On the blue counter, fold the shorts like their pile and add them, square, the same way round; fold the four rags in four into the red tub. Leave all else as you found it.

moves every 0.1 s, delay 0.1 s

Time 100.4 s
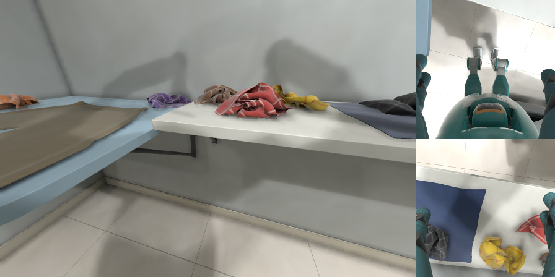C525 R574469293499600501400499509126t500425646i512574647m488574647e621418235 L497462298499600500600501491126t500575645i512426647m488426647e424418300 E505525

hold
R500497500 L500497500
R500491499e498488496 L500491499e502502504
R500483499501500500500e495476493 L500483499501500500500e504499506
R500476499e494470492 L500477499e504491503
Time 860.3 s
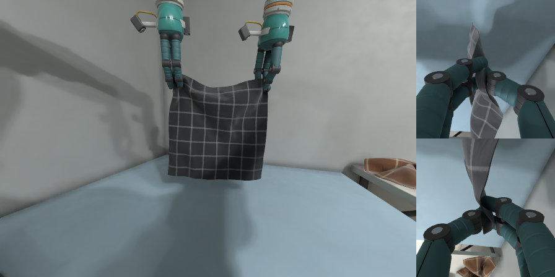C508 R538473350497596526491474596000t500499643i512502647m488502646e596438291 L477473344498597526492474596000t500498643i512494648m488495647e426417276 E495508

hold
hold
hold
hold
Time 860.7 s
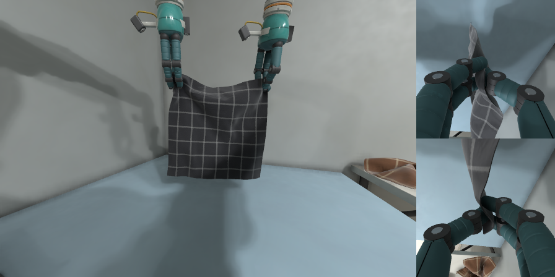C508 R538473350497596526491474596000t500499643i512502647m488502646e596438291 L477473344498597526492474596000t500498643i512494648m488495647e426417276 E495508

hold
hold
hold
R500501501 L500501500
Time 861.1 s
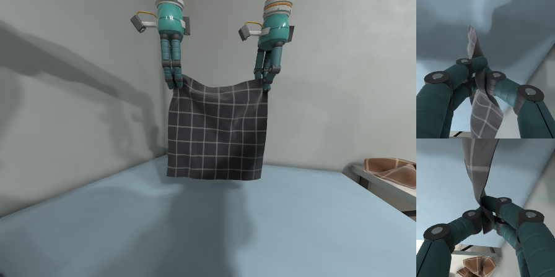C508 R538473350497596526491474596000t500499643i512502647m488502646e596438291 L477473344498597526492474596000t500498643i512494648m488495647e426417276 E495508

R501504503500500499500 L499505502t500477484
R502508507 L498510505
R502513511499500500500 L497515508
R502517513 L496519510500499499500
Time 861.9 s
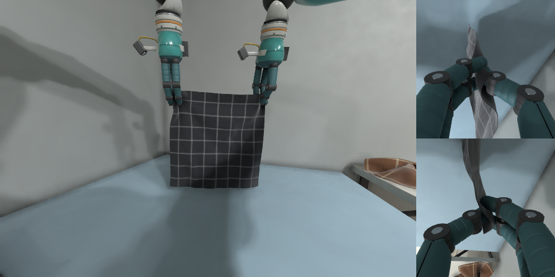C508 R539483356498596528491472596000t500499643i512502647m488502646e596443292 L475485349498596528491472596000t500498643i512494648m488495647e426421279 E495508

R502513485497500500500 L501516490500500500500
R502510481496500500500 L501512482497500499500
R502509479495500499500 L501509479495500499500
R502509479495500499500 L502509479494500500500
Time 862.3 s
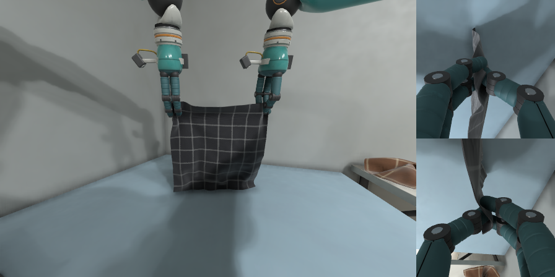C508 R539490350498597525491475596000t500499643i512502647m488502646e600444291 L476492345498596527491473596000t500498643i512494649m488495647e423422279 E495508

R501511480494500500500 L502511479494500500500
R502512481494500500500 L502512480494500499500
R502513481494500500500 L502513480494500499500
R502513481495500499500 L502513480494500500500
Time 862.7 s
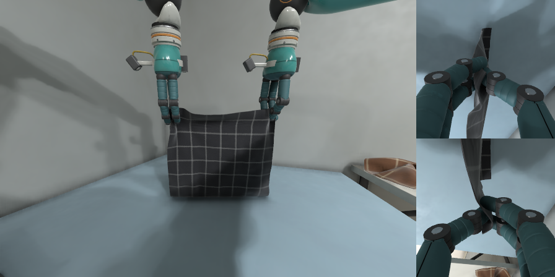C508 R540494341499598517491483598000t500499643i512502647m488503646e603445289 L476497336499598519491481598000t500498643i512494649m488494647e421422279 E495508

R502513481495500499500 L501513481495500500500
R502512481494500500500 L501513481495500499500
R501512481494500500500 L502514481494500499500
R501513481495500500500e504500497 L502513481494500500500e501501501
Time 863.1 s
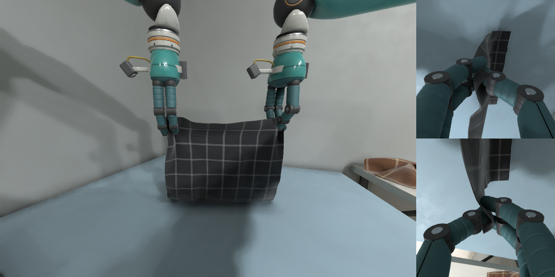C508 R541500332500600509491491599000t500499643i512502647m488503646e605447288 L477503327499599511491489599000t500498643i512494649m488494647e419424279 E495508

R502513481495500499500 L502513480494500500500
R502512481495500499500 L502513481495500499500
R502514481496500500500 L501515481496500499500
R502515483497500500500 L501516482497500500500
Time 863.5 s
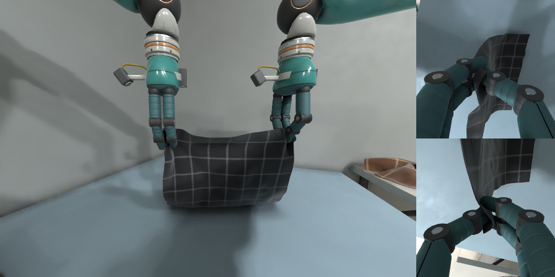C508 R542507322501600501491499600000t500499643i512502647m488503647e608449286 L478509317500600502491498600000t500498643i512494649m488495647e418425280 E495508

R501515483 L502516482
R502516483 L502516482
R502515483 L501516483
R501515483 L501516483
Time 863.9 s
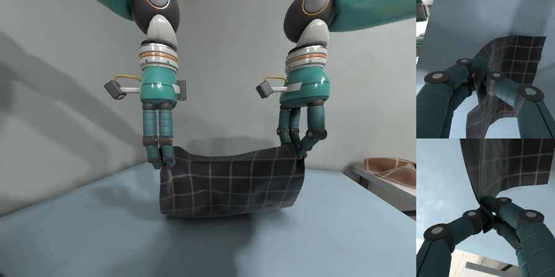C508 R543513315501600499491501600000t500499643i512502647m488503647e610450285 L479516310500600500491500600000t500498643i512494649m488494647e418426280 E495508

R501516483 L501516483
R502516483 L502517483
R502516483 L502517483
R501515483500500501500 L502516483e506500502
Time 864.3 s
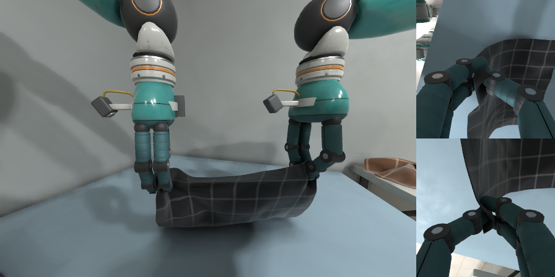C508 R543520308501600500491501600000t500499643i512502647m488503647e613453284 L480523302500600500491500600000t500498643i512494648m488495647e419427281 E495508

R501512486 L501513486e505498501
R501508490 L501508490
R501504495 L500504495
hold
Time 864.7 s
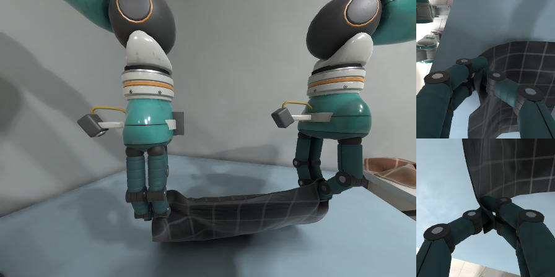C508 R544525302500600500491500600000t500499643i512502647m488503647e615455282 L480529296500600500491500600000t500498643i512494648m488495647e421427282 E495508

hold
hold
hold
hold
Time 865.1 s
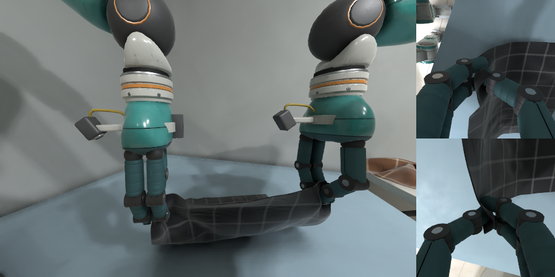C508 R544526301500600500491500600000t500499643i512502647m488503647e615455282 L480529296500600500491500600000t500498643i512494648m488495647e421427282 E495508

hold
hold
hold
hold
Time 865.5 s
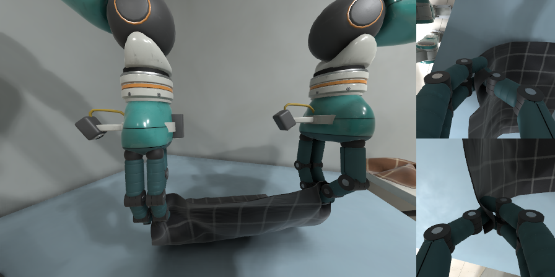C508 R544525302500600500491500600000t500499643i512502647m488503647e615455282 L480529296500600500491500600000t500498643i512494648m488495647e421427282 E495508

hold
hold
hold
hold
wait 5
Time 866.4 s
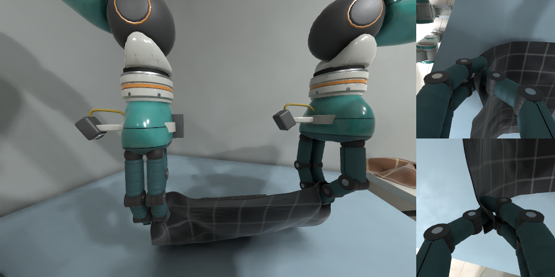C508 R544525302500600500491500600000t500499643i512502647m488503647e615455282 L480529296500600500491500600000t500498643i512494648m488495647e421427282 E495508

hold
hold
hold
hold
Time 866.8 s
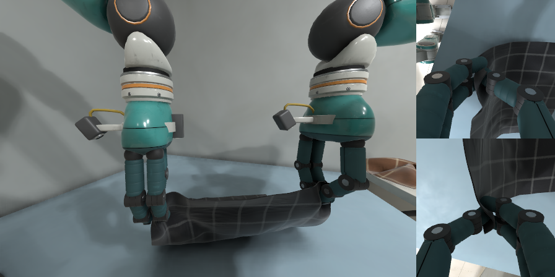C508 R544525302500600500491500600000t500499643i512502647m488503647e615455282 L480529296500600500491500600000t500498643i512494648m488495647e421427282 E495508

hold
hold
hold
hold
hold
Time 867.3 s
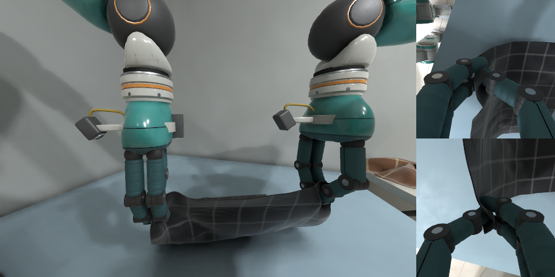C508 R544525302500600500491500600000t500499643i512502647m488503647e615455282 L480529296500600500491500600000t500497643i512494648m488495647e421427282 E495508

hold
hold
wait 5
R499500505500499500500 L500499504
R499499510500498500500 L500498509500499500500
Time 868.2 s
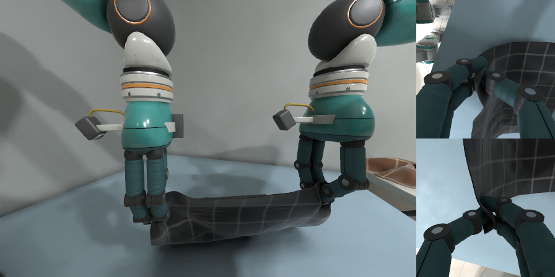C508 R544525302500600500491500600000t500499643i512502647m488503647e615455282 L480529296500600500491500600000t500497643i512494648m488495647e421427282 E495508

R500498516500497500500 L499498514500498500500
R500498520500496500500 L498497518500497500500
R499499522e493498506 L498499519
R499501522500498500500 L498501519
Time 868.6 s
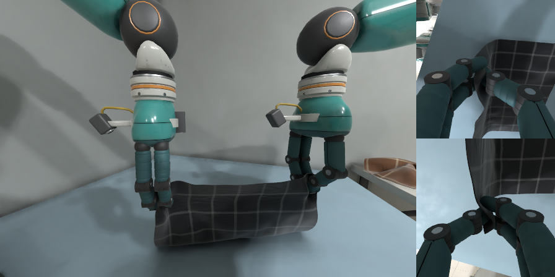C508 R544525309500600499486501599000t500499643i512502647m488503647e613455284 L480528303500600500488500599000t500497643i512494648m488495647e421428282 E495508

R499503522 L499502519
R499504522 L499503519
R499504522 L499504519499500500500
R499506521499500500500 L499506518497500500500
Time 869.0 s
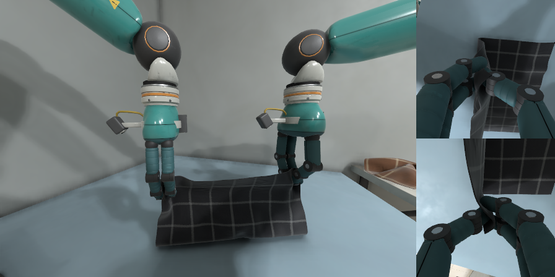C508 R543526319500600499485501599000t500499643i512502647m488503647e610456287 L479529311500600500488500599000t500497643i512494648m488495647e421431284 E495508

R499509520496500499500 L498509517495500499500
R499512519493500499500 L498511517493500499500
R499513519491500499500 L498512517491500500500
R500513519491500499500 L499512517491500500500
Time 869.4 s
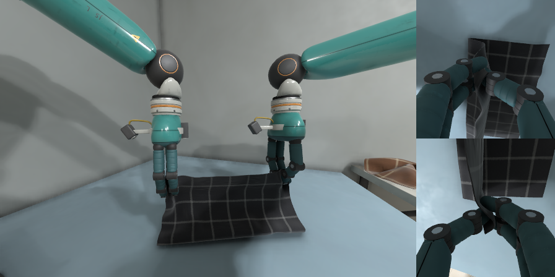C508 R542530328501600491485509599000t500500643i512502647m488503647e604460292 L478533319501599490488510599000t500497643i512494648m488495647e422439288 E495508

R500513518492500499500 L499513515492500499500
R500514517493500499500 L499513514493500499500
R499515517494500499500 L499514514495500499500
R499516516495500500500 L499515514497499500500
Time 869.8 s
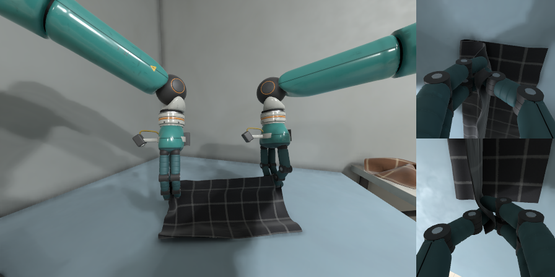C508 R542536336502598479486521597000t500500643i512502647m488503647e596465297 L478539325502598478488522597000t500497643i512494648m488495647e426449292 E495508

R500517515497500500500 L498515513497500500500
R500517514497500499500 L499515512497500500500
R499516515497500499500 L499515512497500500500
R499516515497500499500 L499514513497500500500
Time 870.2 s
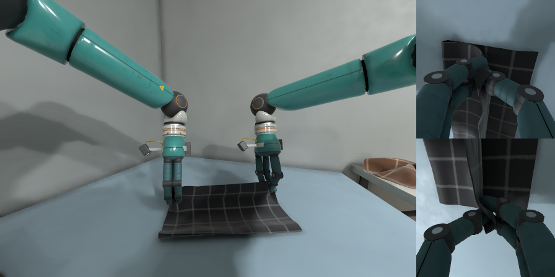C508 R542544342503596473486527595000t500500643i512502647m488503647e587471301 L477545331502596473488527595000t500498643i512494648m488495647e431458294 E495508

R500513512497500500500 L499512511497500500500
R500509508 L499509507
R500504504 L499504503
L499501501500500500500
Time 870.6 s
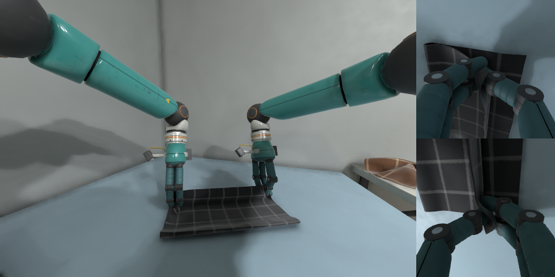C508 R541549347503595469486531594000t500500643i512502647m488503647e579476303 L477550335503595469488531594000t500498643i512494648m488495647e437466295 E495508

hold
hold
L500500500
hold
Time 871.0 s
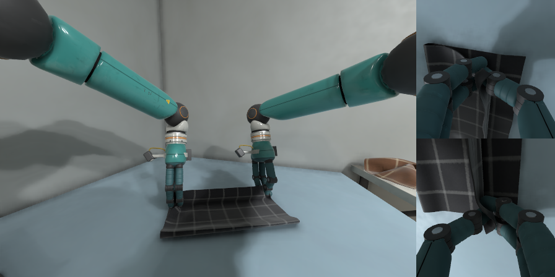C508 R541549347503595470486531594000t500500643i512502647m488503647e579476303 L477550335503595469488531594000t500498643i512493648m488495647e437467295 E495508

hold
hold
hold
hold
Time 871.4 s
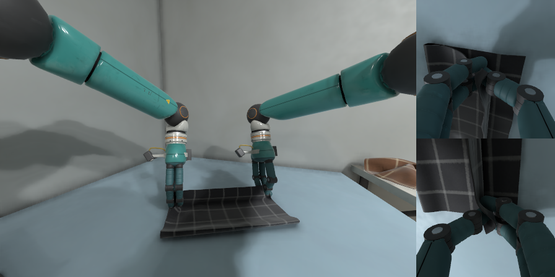C508 R541549347503595470486530594000t500500643i512502647m488503647e579476303 L477550335503595469488531594000t500498643i512494648m488495647e437466295 E495508

hold
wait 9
Rt500518488i500481488m500482489 Lt500482488i500523487m500519490
R500501501t500503497i500496496m500496496 Lt500499497i500508494m500505496
Rt500485502i500512499m500512499 L500500501t500517502i500492497m500490499
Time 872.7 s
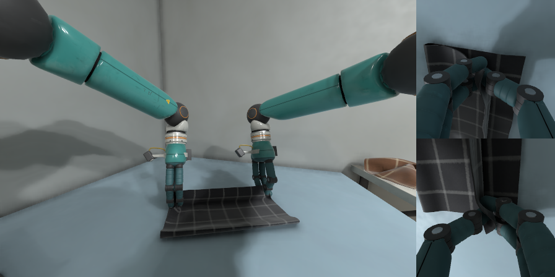C508 R541549347503595470486530594000t500500643i512502647m488503647e579476303 L477550335503595469488531594000t500497643i512494648m488495647e437466295 E495508

R500500501t500480503i500515500m500516500 L500500501501499500500t500523503i500488498m500486500
Rt500477505i500519501m500518501 L500500501t500525504i500486499m500486500
R499500501501499500500m500510501 Lt500514502
Rt500496501i500505501m500503501e499496501 L500501501t500504500i500496500m500497500
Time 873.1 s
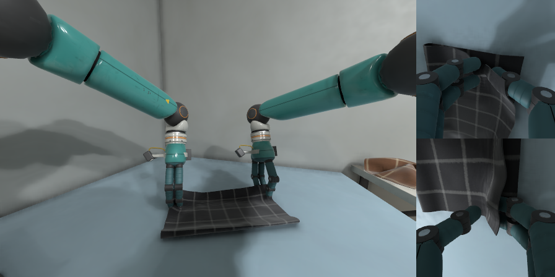C508 R541549347503595470486531594016t500483645i512515646m488516646e579477303 L477550335503595470487530595016t500517645i512484646m488484646e437466295 E495508

R500500501t500501500 Lt500499500i500500501
Ri500498500m500499500 L500500501t500495499i500503500m500503500
L500499501501500500500t500490497i500507498m500508498
Lt500484494i500512496m500513496
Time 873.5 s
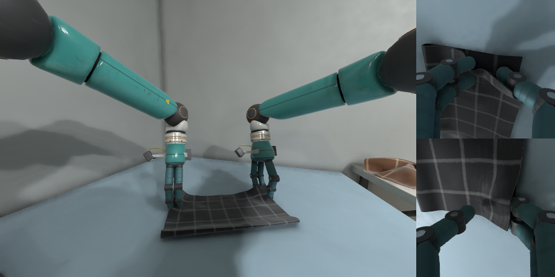C508 R541549348503595470486530594024t500479646i512520647m488520647e578476304 L477550336503595470488530595021t500519645i512481646m488481646e437466295 E495508

Lt500490496i500509497m500509497
R500500501 Lt500497500i500503500m500503500
Lt500503502
Lt500504503i500498502m500498502
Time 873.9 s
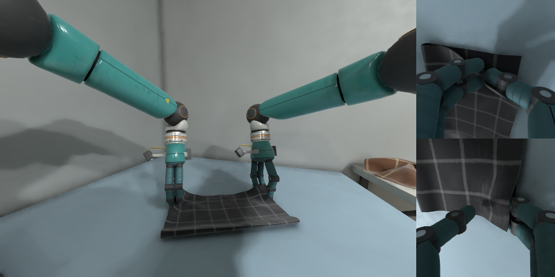C508 R541549348503595470486530594023t500479646i512519647m488519647e578476304 L477550336503596471487529595000t500508641i512490643m488491643e437466295 E495508

Lt500504502i500498501m500498501
Lt500503502i500498501m500498501
hold
Lt500502501
R500500502502500500500 L500500503502500500500i500499501m500499501
R500500506505500500500 L499500507504500500500
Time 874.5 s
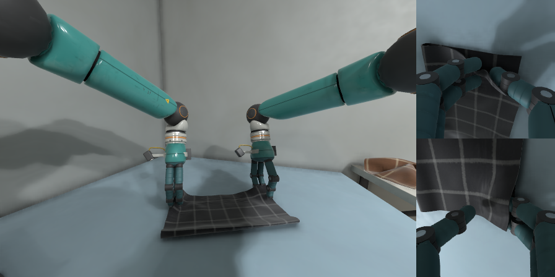C508 R541549348503595470486530594023t500479646i512519647m488519647e578476304 L477550336503596471488529595009t500514645i512487646m488488646e437466295 E495508

R500499509507500501500 L498500509506500501500
R500499510507500501500 L498500510507500501500
R500499510507501501500 L499499510507500500500
R499500510507501501500 L499499510507500500500
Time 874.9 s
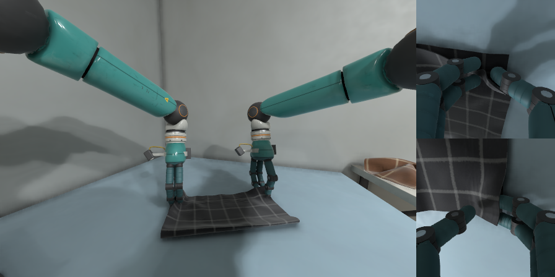C508 R541549352502598479485521597023t500479646i512519647m488519647e580475303 L476550340502598479487521597011t500514645i512486646m488487646e436464295 E495508

R499500510507500500500 L498499510507500501500
R500500509507500500500 L498500510506500501500
R500499507505500501500 L499500507505500500500
R500500503 L500500503
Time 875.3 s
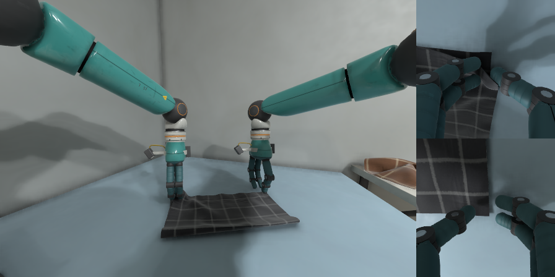C508 R541549356501599490486510598023t500479646i512519647m488519647e582474303 L476550344501599489487511599011t500514645i512486646m488487646e435462295 E495508

hold
hold
R500499500i500501500 L500499500
R500496500501500500500t500491500i500509500m500509500 L500494500502501501500t500503501i500498500m500498500
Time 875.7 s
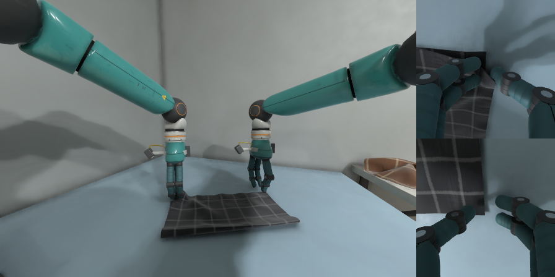C508 R541549357501600491486509599023t500479646i512519647m488519647e583474303 L476550345501600491488509599011t500514645i512486646m488487646e434462295 E495508

R501492500503500500500t500483500i500517500m500517500 L500486500504503501500t500509501i500491500m500491500
R502486500504499500500t500483500i500517500m500517500 L500477500505505500500t500515500i500485500m500484500e494475496
R501482500504499500500 L502474499506507500500t500515500i500485500m500484500e493474495
R501481500504499500500 L506478498504511501500
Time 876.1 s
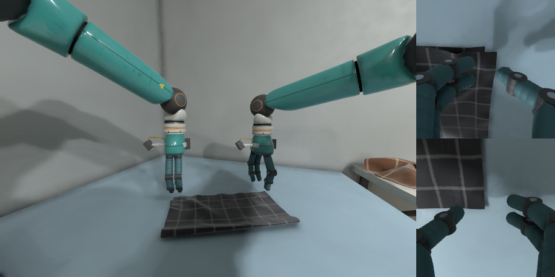C508 R541544357501600496485504599053t500464646i512534647m488534647e585471302 L476542345500600498493502600031t500525645i512477646m488477647e433456294 E495508

R503482499504498501500 L510486496501515500500
R507483497502496501500 L512489495500516500500
R509484495500494500500m500501500 L512489495500516500500
R510485493500493500500 L512489495500516500500
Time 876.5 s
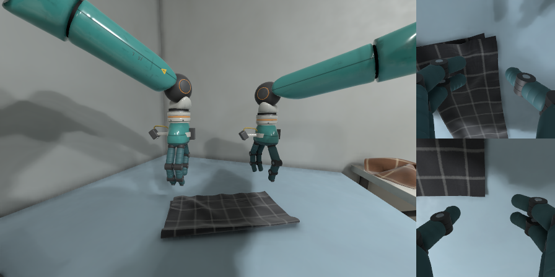C508 R544536356500600500481500598059t500461646i512538647m488537647e590467300 L480536344500600500515500599046t500532645i512469646m488469647e432450293 E495508

R510485492500493500500e512488494 L512490495500516500500
R510485493499493500500 L513489494500516500500
R510485493499493500500 L512490494500516500500
R510485493500493500500 L512490495500516500500
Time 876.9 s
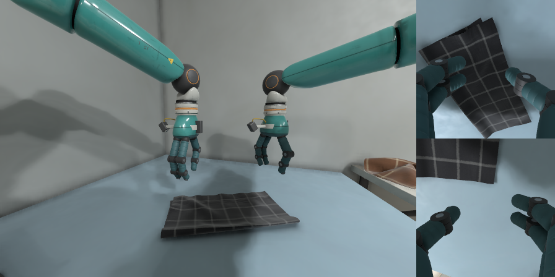C508 R548529353500600500470500595059t500461646i512538647m488538647e595462297 L485531341500600500539500592046t500532645i512469646m488469647e434448293 E495508

R511485493500494500500 L512490495500516500500
R511486493500494500500 L512491495500516500500
R510485493500493500500 L512493496500516500500
R510486492499493500500 L512495496500516500500
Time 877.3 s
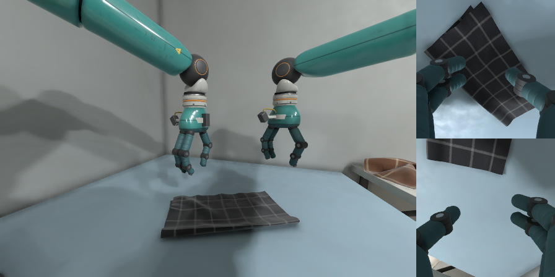C508 R553523350500600501460499592059t500461646i512538647m488538647e601459294 L491527339500600500561500579046t500532645i512469646m488469647e436447293 E495508

R511487491499492500500 L513495496500516500500
R512488491500492500500 L513495496500516500500
R511488491500492500500 L513496496500516500500
R511487490499491500500 L513496495500516500500
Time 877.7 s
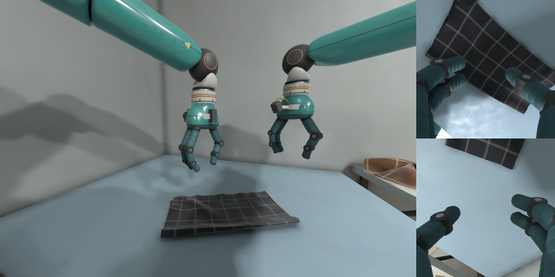C508 R558517346500600501449500586059t500461646i512538647m488538647e606456290 L496525337499600500579501562046t500532645i512469646m488469647e440447293 E495508

R511487491499492500500 L513496495500516500500
R511488491500492500500 L513495496500516500500
R511488490500491500500 L513496496500516500500e508497498
R511487490500492500500 L513496496500516500500
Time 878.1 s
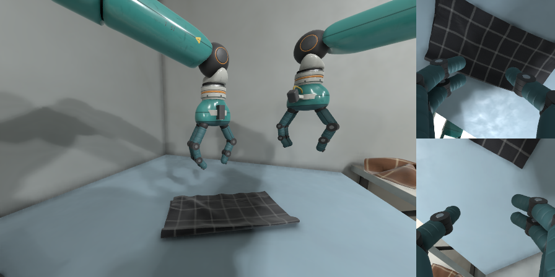C508 R563511342500600500438500579059t500461646i512538647m488538647e611453285 L502523335499600500591501540046t500532645i512469646m488469647e443447293 E495508

R511487491500492500500 L512496496500515500500
R509490493499493500500 L510496496500512499500
R506493495499495500500 L507497498500509500500
R503497497 L503499499500505500500
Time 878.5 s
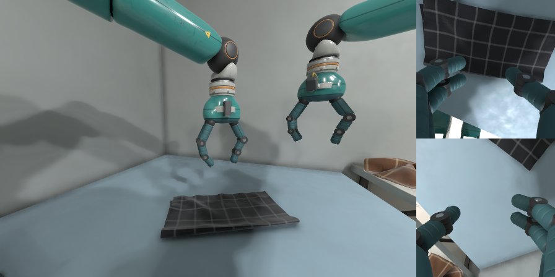C508 R567506338500600500430500571059t500461646i512538647m488538647e615451281 L507521334500600500598500521046t500532645i512469646m488469647e447447293 E495508

hold
R500500500 L500500500
hold
L500501500
L500506500
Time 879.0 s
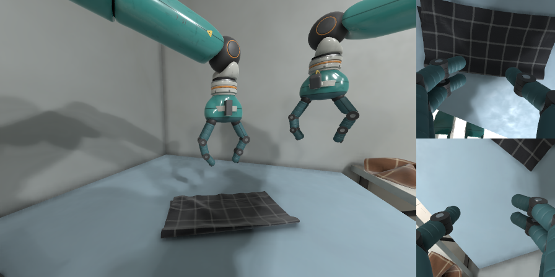C508 R567506337500600500429500571059t500461646i512538647m488538647e615451280 L508521334500600500598500518046t500532645i512469646m488469647e447447293 E495508

L501512499500501500500
L501519498500502500500
L502524498500502500500
L502526499500502500500
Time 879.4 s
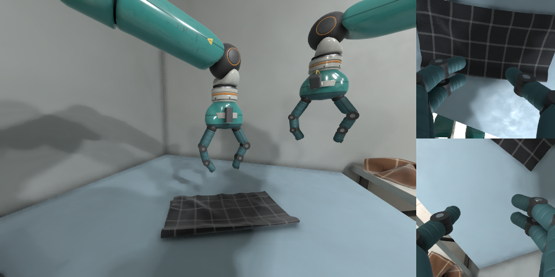C508 R567506338500600500429500571059t500461646i512538647m488538647e615451280 L508526333500600500599500517046t500532645i512469646m488469647e448450293 E495508

L501526499
L501526499501502500500
L501526499
L501526499
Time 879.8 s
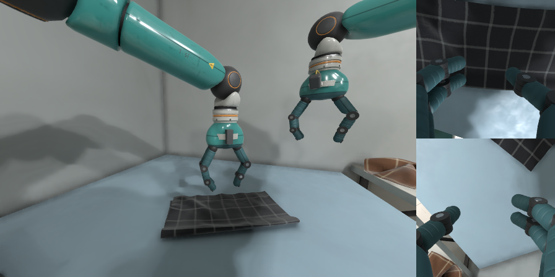C508 R567506338500600500429500571059t500461646i512538647m488538647e615451280 L509538333500600500599500514046t500532645i512469646m488469647e449456294 E495508

L501525500
L500521500
L500515500
L500507500
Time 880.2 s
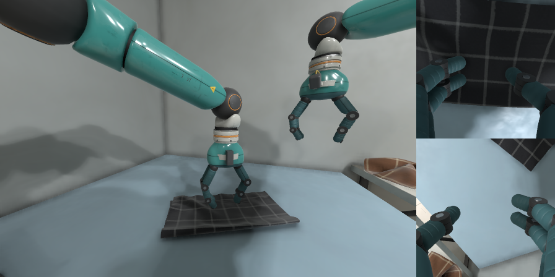C508 R567506338500600500429500571059t500461646i512538647m488538647e615451280 L509548332500600500599500513046t500532645i512469646m488469647e450463295 E495508

hold
hold
L500500500
L500502500
L500504500
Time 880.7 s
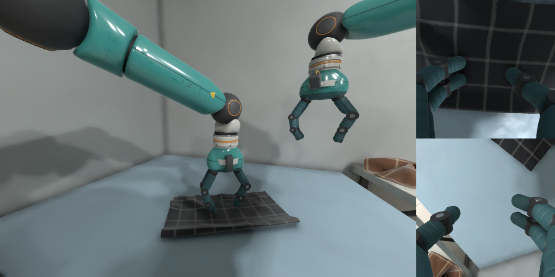C508 R567506338500600500429500571059t500461646i512538647m488538647e615451280 L509550332500600501599500513046t500532645i512469646m488469647e451464295 E495508

L500505500
L500505500
L500505500
L500504500
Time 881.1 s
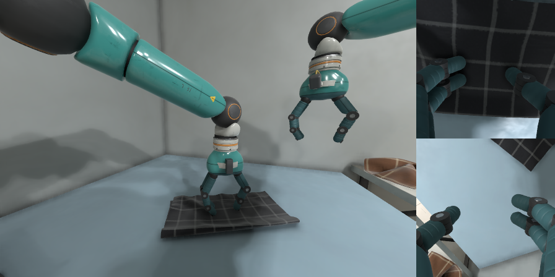C508 R567506338500600500429500571059t500461646i512538647m488538647e615451280 L509552332500600500599500513046t500532645i512469646m488469646e451465295 E495508

L500505500
hold
L500505500
Li500500501
hold
Lm500501501
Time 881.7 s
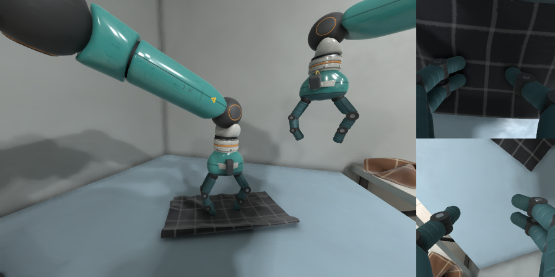C508 R568510338500600500429500571059t500461646i512538647m488538647e616454281 L510556334499600501599501513046t500532645i512469646m488469646e452469296 E495508

Lt500496500i500504501m500504501
Lt500495500
Li500505500m500505500
Lt500495500i500505500m500505500
L500504500t500495500i500505500m500505500
Li500505500m500505500
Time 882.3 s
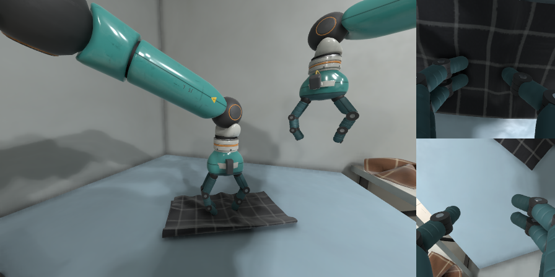C508 R568509338500600500429500571059t500461646i512538647m488538647e616454281 L510556334499600501599501513038t500527645i512473646m488472646e452469296 E495508

L500504499t500495500i500505500m500504500
L500505499t500495500m500504500
Lt500495500i500504500m500504500
Lt500495500i500504500m500504500
